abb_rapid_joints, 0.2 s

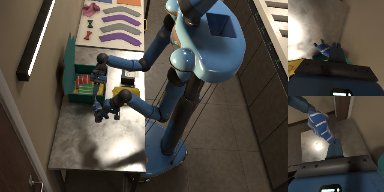R joints -21 17 103 41 -88 128, 518 104 318, 14 75 -65, 99 -15 5, 2. L joints 8 -4 140 3 -102 -93, 464 258 331, 56 3 -83, 83 5 56, 2. Torso joints 813. Base. Camera 388 1124 1653, -11 -61 -79, -99 0 13
T_ROB_R: MoveAbsJ [-20.7,16.6,102.8,40.5,-88.4,128.4], vmax, fine, tool0;
T_ROB_R: g_MoveTo 1.8;
T_ROB_L: MoveAbsJ [7.9,-3.7,139.7,2.8,-101.9,-93.2], vmax, fine, tool0;
T_ROB_L: g_MoveTo 2.2;
Set_torso [812.7];
Set_base [0.0,0.0,0.0];

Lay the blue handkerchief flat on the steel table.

T_ROB_R: MoveAbsJ [-21.6,18.5,103.9,38.5,-94.2,132.1], vmax, fine, tool0;
T_ROB_R: g_MoveTo 0.0;
T_ROB_L: MoveAbsJ [11.0,-3.4,139.3,5.6,-102.0,-97.5], vmax, fine, tool0;
T_ROB_L: g_MoveTo 0.0;
Set_base [0.0,-0.1,0.0];
